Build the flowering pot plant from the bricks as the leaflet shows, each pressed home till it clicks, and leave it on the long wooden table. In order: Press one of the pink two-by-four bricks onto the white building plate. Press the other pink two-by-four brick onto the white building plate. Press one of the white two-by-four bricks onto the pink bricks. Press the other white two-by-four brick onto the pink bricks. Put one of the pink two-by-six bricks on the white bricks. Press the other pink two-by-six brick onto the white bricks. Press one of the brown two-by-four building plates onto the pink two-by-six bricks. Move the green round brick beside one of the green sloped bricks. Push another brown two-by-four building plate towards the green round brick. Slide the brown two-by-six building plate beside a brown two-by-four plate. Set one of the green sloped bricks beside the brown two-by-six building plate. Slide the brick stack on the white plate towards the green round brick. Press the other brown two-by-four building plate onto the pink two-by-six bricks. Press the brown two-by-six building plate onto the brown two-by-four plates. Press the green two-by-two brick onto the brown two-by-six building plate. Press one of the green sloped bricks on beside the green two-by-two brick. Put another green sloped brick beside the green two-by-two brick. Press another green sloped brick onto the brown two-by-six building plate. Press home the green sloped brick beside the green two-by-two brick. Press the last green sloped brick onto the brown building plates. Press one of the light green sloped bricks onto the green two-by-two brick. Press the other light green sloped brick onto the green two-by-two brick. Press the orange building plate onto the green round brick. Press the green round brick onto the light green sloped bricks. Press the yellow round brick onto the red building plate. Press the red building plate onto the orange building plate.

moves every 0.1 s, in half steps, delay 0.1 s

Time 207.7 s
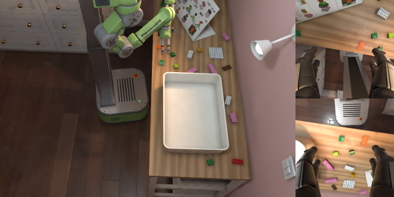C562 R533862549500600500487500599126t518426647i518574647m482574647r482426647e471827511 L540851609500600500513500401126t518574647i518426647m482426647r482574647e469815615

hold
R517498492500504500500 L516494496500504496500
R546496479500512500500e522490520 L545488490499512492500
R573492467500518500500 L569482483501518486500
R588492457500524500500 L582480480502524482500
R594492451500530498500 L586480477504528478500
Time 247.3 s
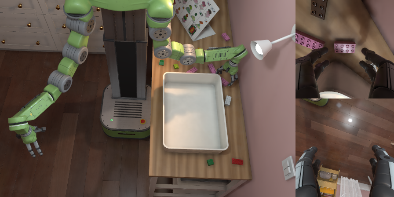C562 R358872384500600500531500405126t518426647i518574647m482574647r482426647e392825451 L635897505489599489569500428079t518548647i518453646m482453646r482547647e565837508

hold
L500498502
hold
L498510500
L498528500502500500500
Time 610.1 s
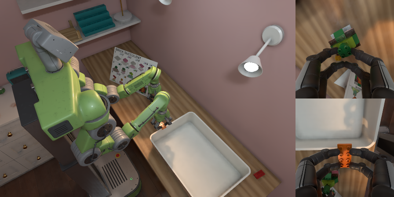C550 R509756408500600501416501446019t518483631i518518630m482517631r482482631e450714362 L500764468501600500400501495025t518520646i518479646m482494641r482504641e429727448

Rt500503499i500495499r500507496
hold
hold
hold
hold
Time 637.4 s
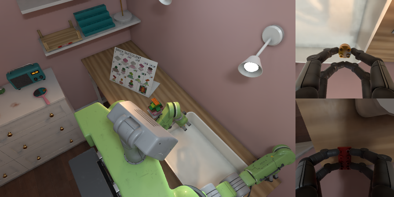C550 R651783341500600500456500590020t518482630i518518630m482518630r482482631e582721306 L544753408535591522446501584025t518520646i518480646m482495641r482505641e473746362

R496438498e504448502 L498438499e505446503
R496442498e504450502 L498444499e505448503
R496450498m500497499e504450502 L498450499e504452502
R498454499e504450502 L498454499e502456501
R498456499e504452502 L498456499e502458501
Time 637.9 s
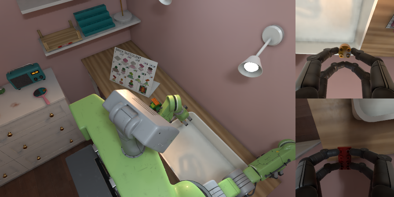C550 R651770341500600500456500590020t518482630i518518630m482518630r482482631e582710306 L544740408535591522446501584025t518520646i518480646m482495641r482505641e474735362

R497454501e504454502 L498456499e502458501
R496456500e504456502 L498458499t501473488i499540477e502458501
R496464498e504456502 L498466499e500464500
R496478498e504464502 L498478499e498474499
Re504482502
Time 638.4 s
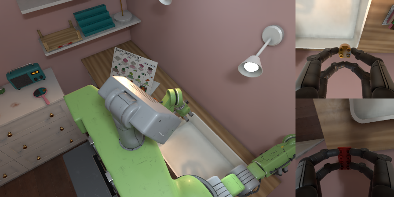C550 R651759342500600500456500590020t518482630i518518630m482518630r482482631e582699306 L544729408535591522446501584025t519520646i518480646m482495641r482505641e474723362

R498498499
hold
hold
hold
B500502500
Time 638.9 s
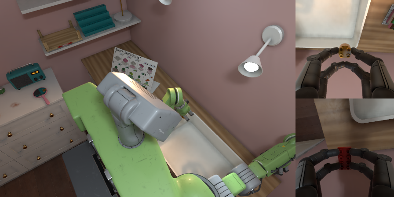C550 R651759342500600500456500590020t518482630i518518630m482518630r482482631e582697306 L544728408535591522446501584025t519520646i518480646m482495641r482505641e473722362

B499507500
B497515500
L494500503 B495524500
Rt500501499 B493532500
B492539501
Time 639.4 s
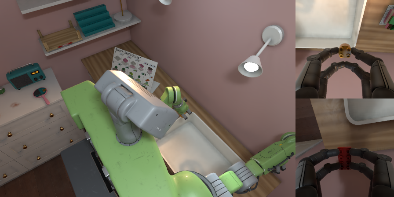C550 R648759345500600500457500590020t518482630i518518630m482518630r482482631e578697310 L541728411535591523446500584025t519520646i518480646m482495641r482505641e469722366

B491546501
B490553500
B489557500
B488561500
B487564501
